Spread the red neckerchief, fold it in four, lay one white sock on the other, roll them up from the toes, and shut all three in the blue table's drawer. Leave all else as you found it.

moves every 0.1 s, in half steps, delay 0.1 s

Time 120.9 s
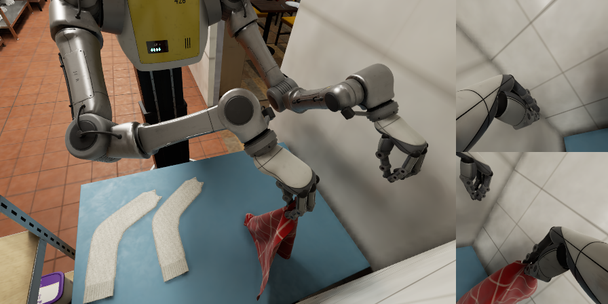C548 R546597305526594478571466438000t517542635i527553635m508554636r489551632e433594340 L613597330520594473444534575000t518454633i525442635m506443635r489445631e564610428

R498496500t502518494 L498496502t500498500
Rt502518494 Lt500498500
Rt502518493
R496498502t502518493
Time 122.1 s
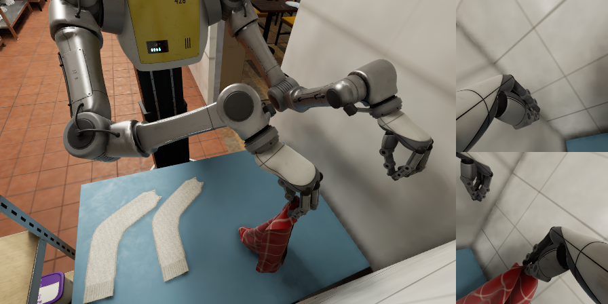C548 R545596304526594478570466438000t517542635i527553635m508554636r489551632e433594340 L612596330521594472444535575000t518454634i525442635m506443635r489445631e564611428

Rt502518494
Rt502518494
Rt502518493
Rt502518493
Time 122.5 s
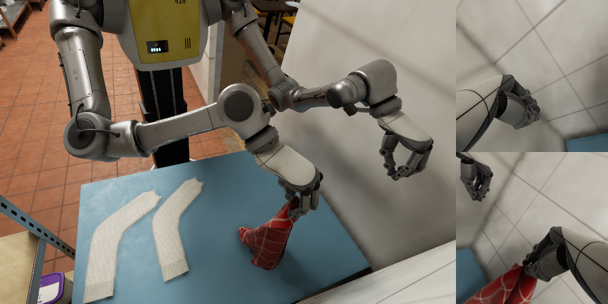C548 R545596304526594478570466438000t517542635i527553635m508554636r489551632e433594340 L612596330521594472444535575000t518454634i525442635m506443635r489445631e564611428

Rt502518493
Rt502518494
Rt502518494
Rt502518494
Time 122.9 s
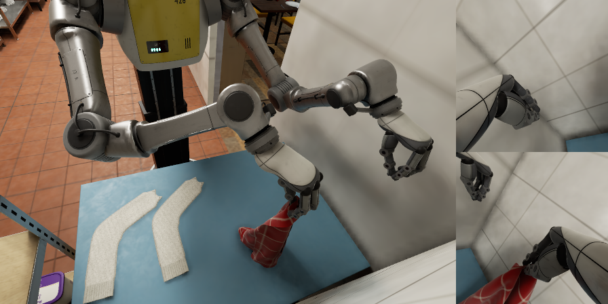C548 R545596304526594478570466438000t517542635i527553635m508554636r489551632e433594340 L612596330521594472444535575000t518454634i525442635m506443635r489445631e564611428

Rt502518493
Rt502518493
Rt502518493
Rt502518494
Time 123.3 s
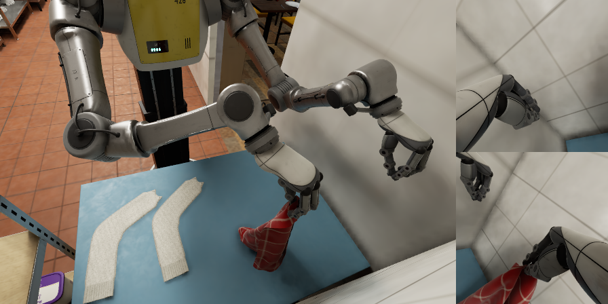C548 R545596304526594478570466438000t517542635i527553635m508554636r489551632e433594340 L612596330521594472444535575000t518454634i525442635m506443635r489445631e564611428

Rt502518494
Rt502518494
Rt502518493
Rt502518493
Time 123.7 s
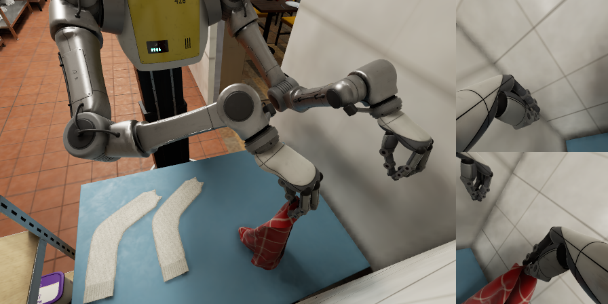C548 R545596304526594478570466438000t517542635i527553635m508554636r489551632e433594340 L612596330521594472444535575000t518454634i525442635m506443635r489445631e564611428

Rt502518493
Rt502518494
Rt502518494
Rt502518494
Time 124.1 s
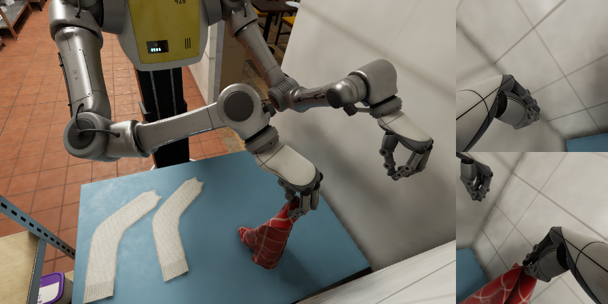C548 R545596304526594478570466438000t517542635i527553635m508554636r489551632e433594340 L612596330521594472444535575000t518454634i525442635m506443635r489445631e564611428

Rt502518493
Rt502518493
Rt502518493
Rt502518494
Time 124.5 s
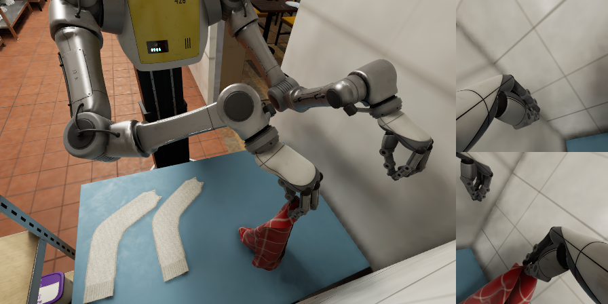C548 R545596304526594478570466438000t517542635i527553635m508554636r489551632e433594340 L612596330521594472444535575000t518454634i525442635m506443635r489445631e564611428

Rt502518494
Rt502518494
Rt502518493
Rt502518493
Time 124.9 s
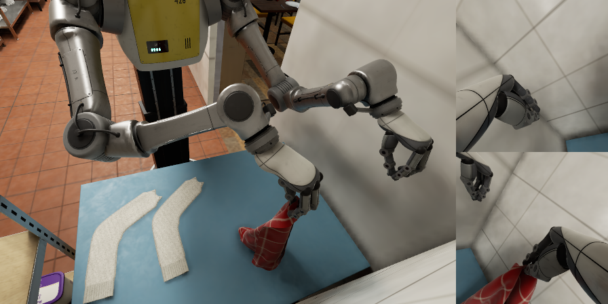C548 R545596304526594478570466438000t517542635i527553635m508554636r489551632e433594340 L612596330521594472444535575000t518454634i525442635m506443635r489445631e564611428

Rt502518493
Rt502518494
Rt502518494
Rt502518494
Rt502518493
Rt502518493
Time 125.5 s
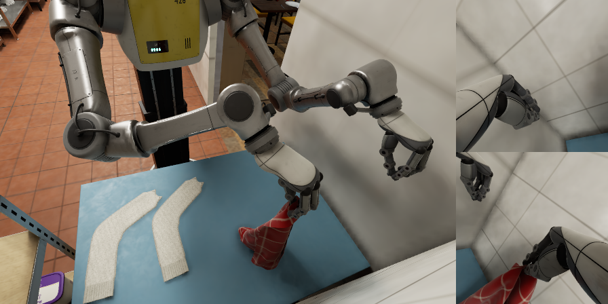C548 R545596304526594478570466438000t517542635i527553635m508554636r489551632e433594340 L612596330521594472444535575000t518454634i525442635m506443635r489445631e564611428

Rt502518493
Rt502518494
Rt502518494
Rt502518494
Rt502518493
Rt502518493
Rt502518493
Rt502518494
Rt502518494
R498498504t502518494
R515496513500492500500t502518493 L495504518502500502500t499502500i500499500m500496500r500496501
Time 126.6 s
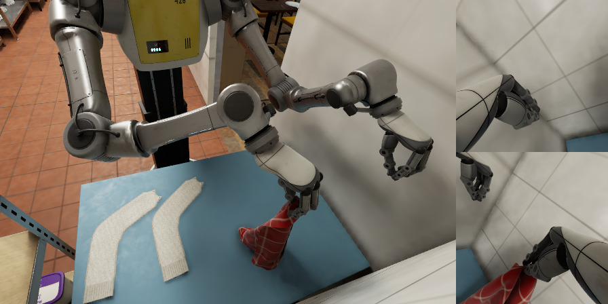C548 R545596304526594478570466438000t517542635i527553635m508554636r489551632e433594340 L612596330521594472444535575000t518454634i525442635m506443635r489445631e564611428

R538492527500480500500t502518493 L493514543504502502500t497514501i501487501m500485501r500487501
R555490540498472500500t502518493 L492522563506504504500t496526501i500479501m500481500r500475501
R561492548498468500500t502518494 L491526571506504506500t496525500i499481500m500479500r500481500
R556500552500468500500t502518494 L487530573506504506500i499485499m500486499r500490499
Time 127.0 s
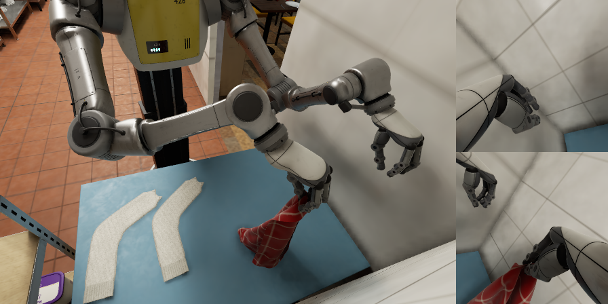C548 R554595310528594481579466449000t517542635i527553635m508554636r489551632e439590340 L611600338519595475445531577028t515471635i526427636m506427635r489427633e564616436

R546512555502472500500t502518494 L485536573506504506500m500492500r500493499
R530526556502480502500t502518493m498493497 L481540573508504505500
R516538559502488504500t502518493e515514513 L475544574508502503500
R506548562502492504500t502518493e509522515 L473548574508502503500r500498500
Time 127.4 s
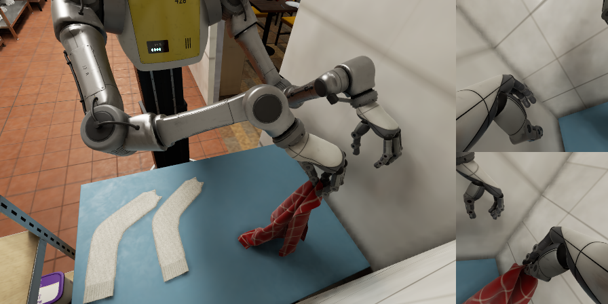C548 R564600323529595487587468463000t517542635i527553635m506553636r489551632e443591343 L608609355515597479446526580049t513482634i525416635m506416635r489416631e563624448

R502552564502494504500t502518493 L473550574506502506500
R498554564504494506500t502518493 L475548572508504505500
R494556561504494506500t502518493 L473550572508504505500
R488560559503494508500t502518493 L475548568506502506500
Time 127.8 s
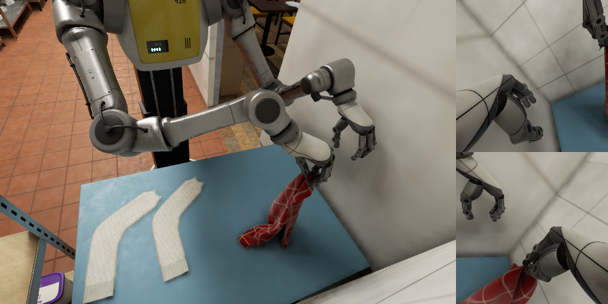C548 R564612336526596490590472466000t517542635i527553635m506552636r489551632e444598347 L603620370511598483447520582050t513482634i525416635m506416635r489416631e558632461

R482564557503498508500t502518494 L474546562506502506500
R472570556505500510500t502518494 L476542556506504504500
R462572555507502512500t502518494 L477538550506504502500
R456572553505504512500t502517493 L477536548506504502500
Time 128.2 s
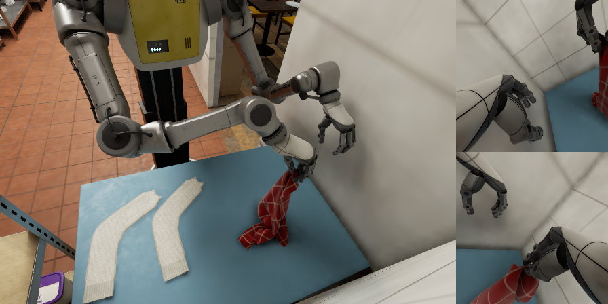C548 R560625346521598493592478467000t517543635i527553635m506553636r489551632e441607352 L599628381509599486448516584050t513482634i525416635m506416635r489416631e553637473

R455572551505504512500t502517493e477540520 L477538548504502504500
R455574551505504512500t502517493e477538520 L479538548504502504500
R455574551505504512500t502517494 L479538548504504504500
R455574551505504512500t502517494 L479536548506504502500
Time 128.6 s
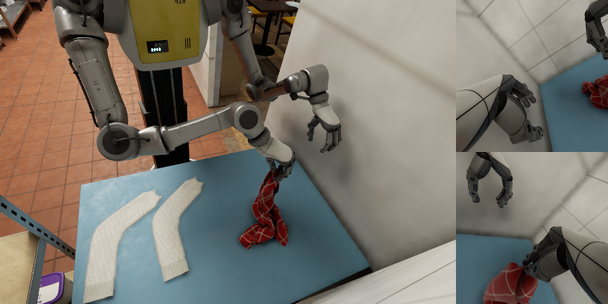C548 R550642358512599496592488463000t517543635i527553635m506552636r489551632e435616357 L594637392506599489450512586050t513482634i525416635m506416635r489416631e548640483

R455572551505504512500t502517494 L477538548504504502500
R453572551505504512500t502517494 L477538548504502504500
R451572551505502512500t502517494 L477538548504502504500
R449566548505504512500t502517494 L479534542504504502500
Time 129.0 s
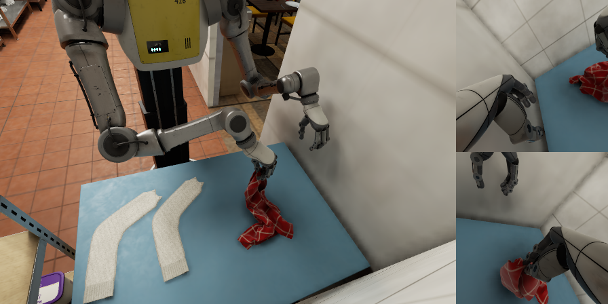C548 R541657369504600499592496460000t517543635i527553635m506552636r489551632e430625363 L590646402504600492451509587050t513482634i525416635m506416635r489416631e542642494

R447560544505506510500t502517494 L480532535504504502500
R445552542505508508500t502517494e468528524 L482528529504504502500
R443548540505508508500t502517494 L484524523504504502500
R443544538503508508500t502517494 L485522521504504502500
